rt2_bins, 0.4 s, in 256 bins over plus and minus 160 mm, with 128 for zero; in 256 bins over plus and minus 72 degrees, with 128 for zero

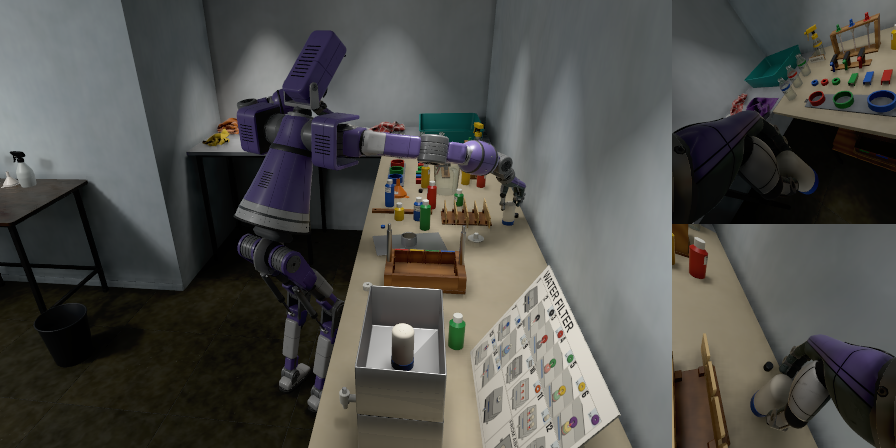R 524 -639 79, 1 0 -100, 94 -35 1, 57, tips 15 11 124, 24 83 126, 6 83 126, -10 40 66. L 561 270 233, 0 0 -100, -100 8 0, 34, tips 15 -21 124, 24 -71 125, 6 -71 125, -10 -43 56. Base. Camera -1168 -1187 818, 69 58 -43, 63 -78 -4

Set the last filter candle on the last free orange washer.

0 128 128 128 128 128 128 151 128 138 128 128 120 128 128 119 128 128 128 128 114 112 154 128 128 123 203 128 128 128 128 128 128 128 128 128 128 128 128 128 128 128
